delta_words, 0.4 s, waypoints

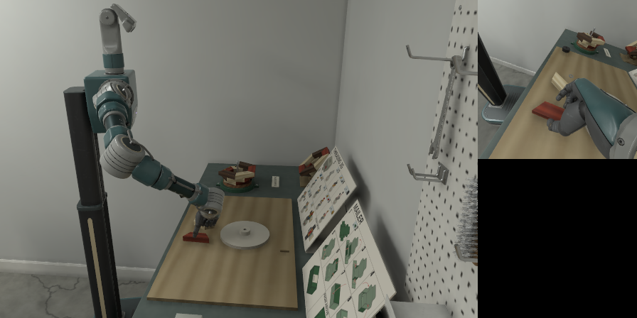R -152 734 1236, -36 93 7, 16 -1 99, 28, tips 14 17 124, 15 77 125, 6 44 74, -10 40 66, -21 39 60. Base. Camera 1648, 0 35 94, 100 0 0

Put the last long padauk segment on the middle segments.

R left 1 down 12 away 1 cw 1 close 6t500504500i500495500m500500500r500500500l500500500 B500501500
